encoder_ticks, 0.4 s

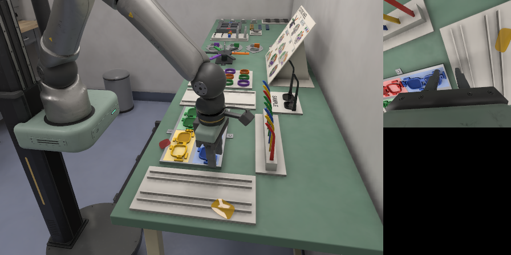R joints 32 37 14 97 0 46 -8, 557 -176 56, 6 12 -99, -22 -97 -13, 39. Torso joints 480. Camera 622 -803 522, -17 84 -51, 98 18 -3
2413,2466,2203,3153,2044,2572,1955,39,480

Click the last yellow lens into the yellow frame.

2502,2564,2195,2973,2100,2676,1918,39,480
